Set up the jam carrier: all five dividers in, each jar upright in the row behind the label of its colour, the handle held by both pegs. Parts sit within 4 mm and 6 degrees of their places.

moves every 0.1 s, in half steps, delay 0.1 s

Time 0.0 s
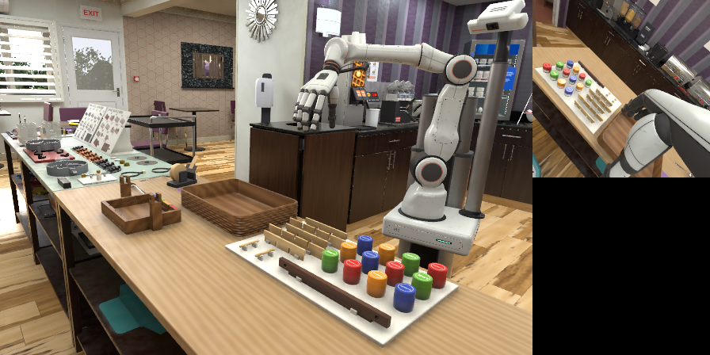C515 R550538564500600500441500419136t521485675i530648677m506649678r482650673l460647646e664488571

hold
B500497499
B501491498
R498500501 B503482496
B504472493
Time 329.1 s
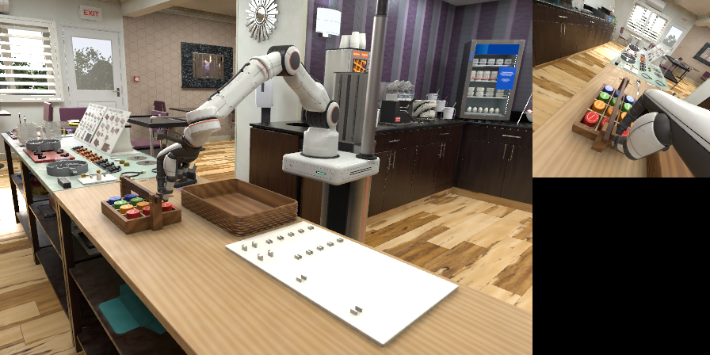C515 R421592524482598492442496581000t522553677i523579679m509564589r485561579l469560572e515485577

Rt500498500i500502500
Rt500497500i499503500
Rt500495500i499505500m500499506r500498505l501498504
Rl500498504
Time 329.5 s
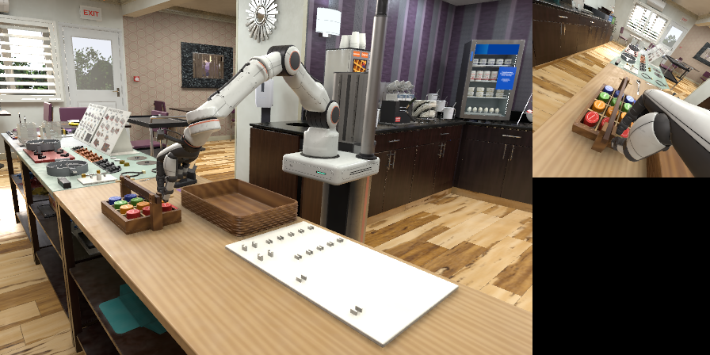C515 R421592524482598492442496581001t522550677i523581678m509564589r485561579l469560572e515485577

Rm500499511r500497509l501497508
Rm499500506r500499506l500499505
R502498503m499501505r500500505l500501504
R504498507m500500503r500500503l501500502
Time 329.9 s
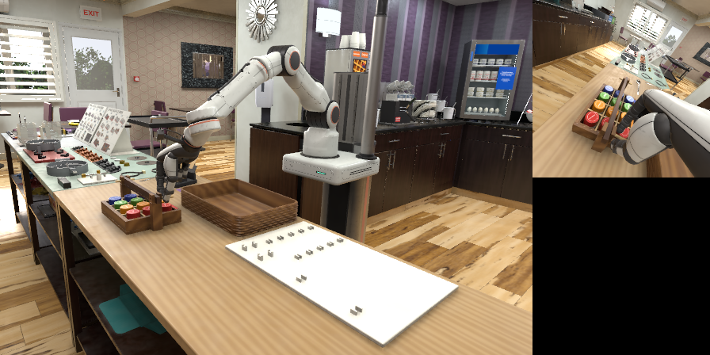C515 R421592524482598492442496581005t522547677i523585678m509562600r485558589l469557580e515485577

R509498511t499500500m500500503r500500503l501500502
R516500514502502499500m500500503r500500503
R517500516r500499502l501499502
R517502516m500499502r500499502
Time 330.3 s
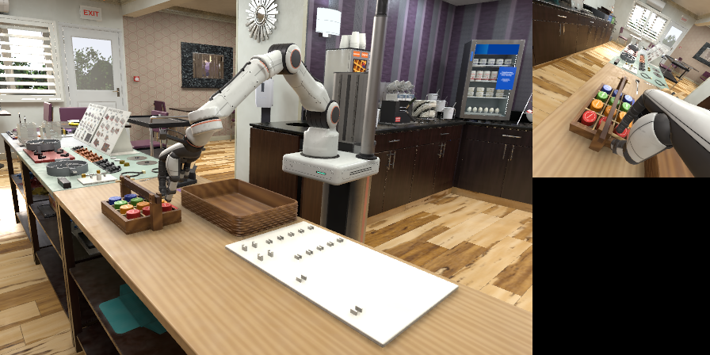C515 R424592526482598493442495582005t521547677i523585678m509563604r486558593l469557583e516483578

R514500515499502498500
R511500510l500500501
hold
R502500503
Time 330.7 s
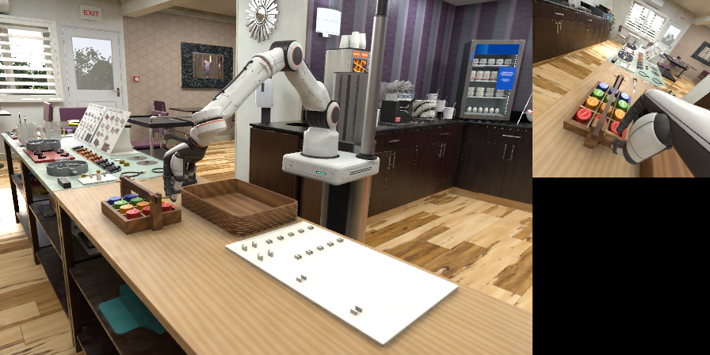C515 R426593529483598493443496582005t521547677i523585678m509562605r486557594l470556584e517481579

Rt500504500i500497500
Rt500506500i500494500
Rt500506500
Rt500505500i500494500
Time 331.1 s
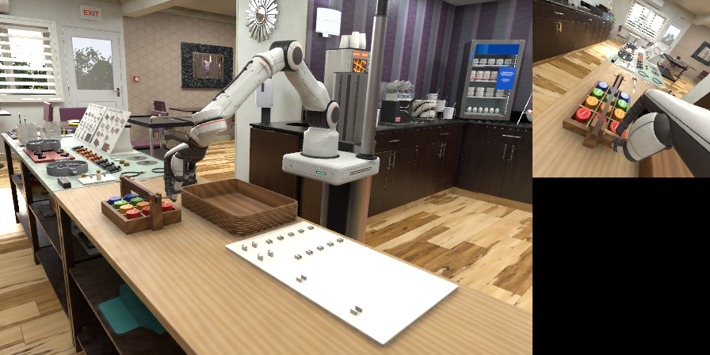C515 R426593529483598493443496582000t521552677i523580679m509562605r486557594l469556585e517481579

Rt500505500i501494500
Rt501503499i501496499
Rt501507497i501492497m500500497r500500497l501500498
Rt501512495i502488495m500499495r500500496l501501496
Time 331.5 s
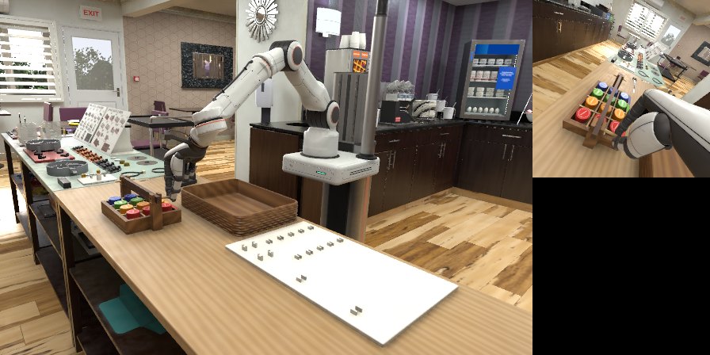C515 R426593529483598493443496582000t521554677i523578679m509562605r486557593l470556584e517481579

Rt501513495i502488495r500500496
Rt501514496i502488496m500500495r500500496l501501496
Ri502488496m500500495r500500496l501501497
Rr500501496l501501497
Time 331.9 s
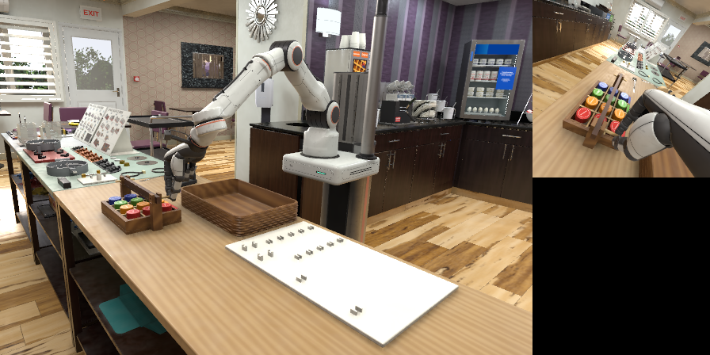C515 R426593529483598493443496582000t521555676i523578678m509561598r486557588l470557579e517481579

Ri502487495m500500496r500501496l500501497
Rm500500496r500501496l500501497
R497498499
R495496496501502502500m500501496r500501496l500501497
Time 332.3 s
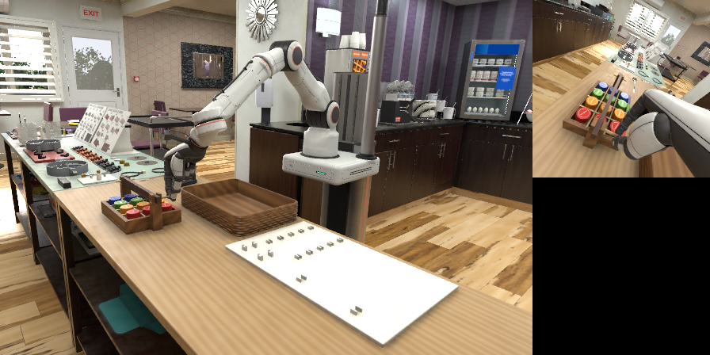C515 R426593529483598493443496582000t521555677i523578678m509561593r486558583l469559575e516482579

R492496495
R492496495
R493496497m500502498r499502499l500500499
R493496497
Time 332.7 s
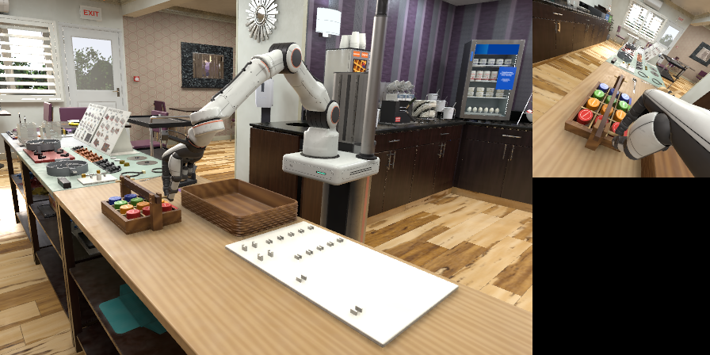C515 R424593527482598494444495583000t521555677i523578678m509563590r486559580l469559573e516483578

R492498495
R492500495
R495498496
R495496496
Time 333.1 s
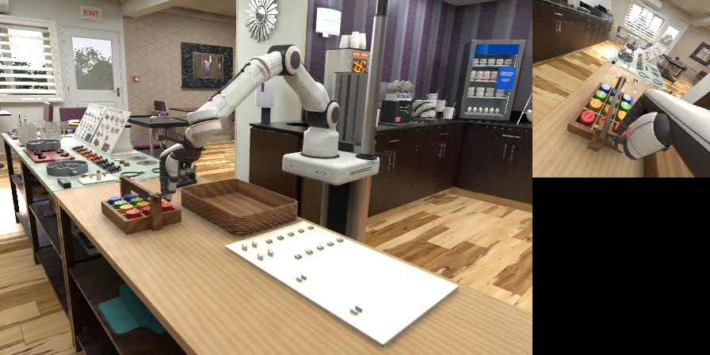C515 R423592526482598494444495583000t521555677i523578678m509564589r485560580l469559572e515485577

R492498495
R492500495
hold
hold
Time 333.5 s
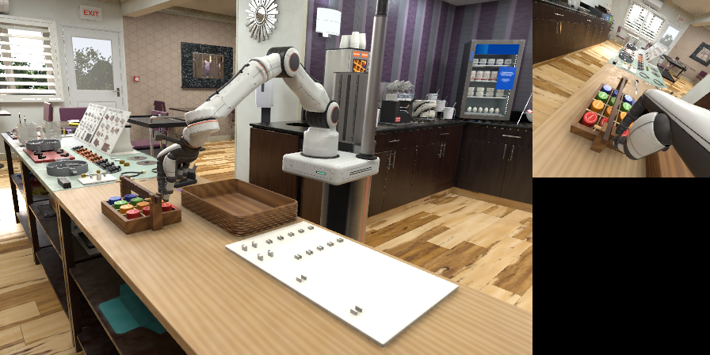C515 R421593525482598494444495583000t521555677i523578678m509564589r485560580l469559572e514487577

R501498502
hold
Rt502510497i502490497r500501499
Rt501503499i501497499
Rt500499500i500501500r500499500
Rt500499500r500499500
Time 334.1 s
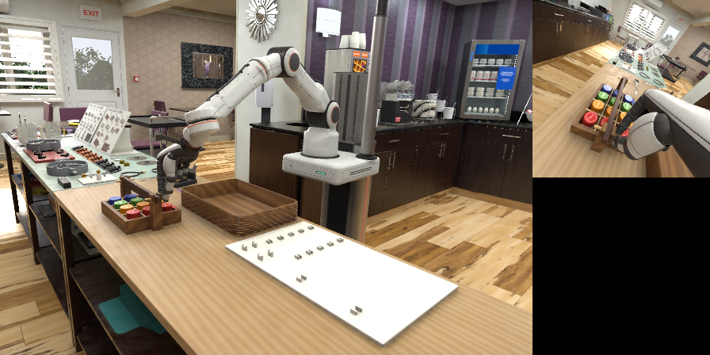C515 R421592525482598494444495583000t521554677i523579678m509564589r486560580l469559572e514487577

Rt500498500i500502500
Rt500498500i500502500
Rt500495500i499505500m500499502r500500502l500499502
Rm500501505r500499505
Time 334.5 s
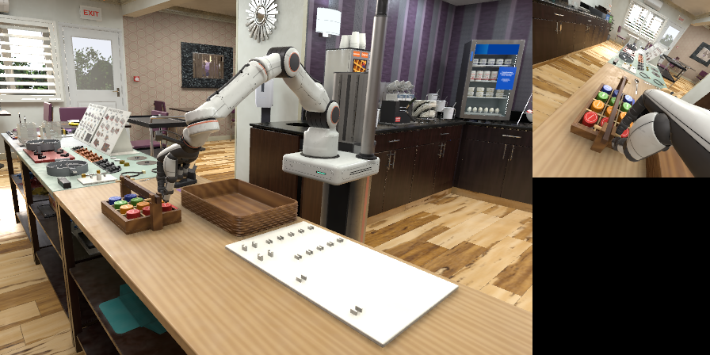C515 R421593525482598494444495583001t521551677i523582678m509564590r486560580l468559573e514487577

Rm500499507l501497507
Rm500498511r500498509l501499504
Rl501498507
Rm499501504r500499506l501499506
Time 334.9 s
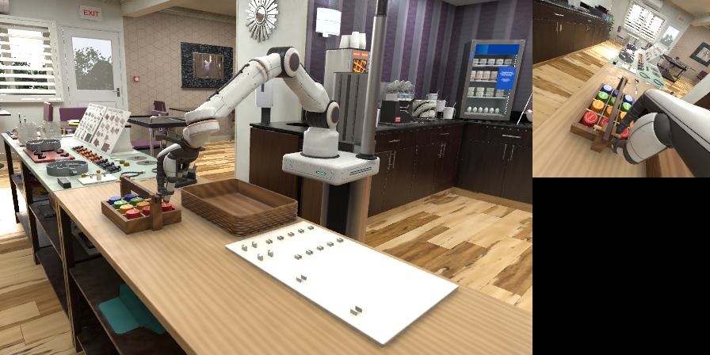C515 R421593525482598494444495583004t521548677i522585678m509562601r486557590l469556579e514487577

Rm499500503r500500503l501498504
Rr500500502l501500502
hold
R501494502m500500502r500500501
R501478502l500500501
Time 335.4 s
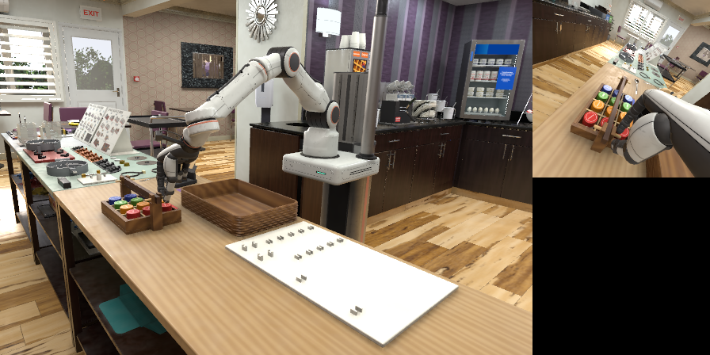C515 R421593525482598494444495583004t521548677i522585678m508562604r486557593l470555584e514487577

R501454502
R502422503
R507396507
R518390515
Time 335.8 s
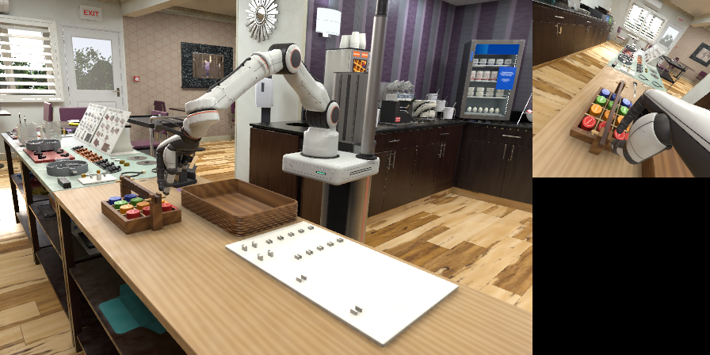C515 R422580525482598493444495583004t521548677i522585678m509562606r486557594l470555585e517480580

R533408522
R545446531
R550480535
R538500528
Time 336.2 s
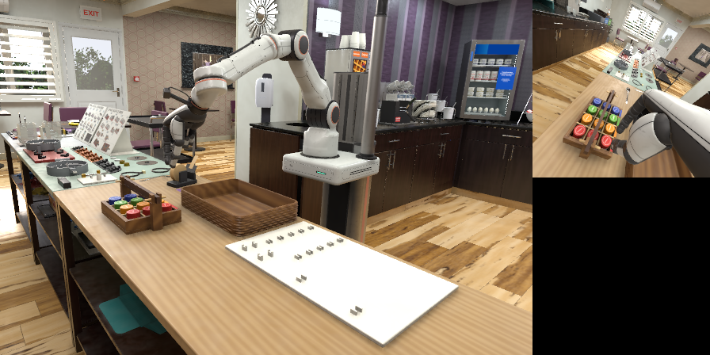C515 R429564530482598493444495582004t521548677i522585678m509562606r486557594l470555585e525468588

R523506519
R510506508
hold
hold
